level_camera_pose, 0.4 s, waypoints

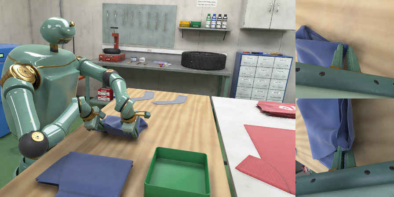R -203 486 1087, 43 74 52, -6 60 -80, 5. L -35 481 1028, 23 85 48, -22 53 -82, 11. Base. Camera 525, 1 28 96, 100 -5 0
R449622522543574552494560420005 L491620507523585548478553418011 B500500500

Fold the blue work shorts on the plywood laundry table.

R449622521542574552494560420002 L491620507524585548478553418006
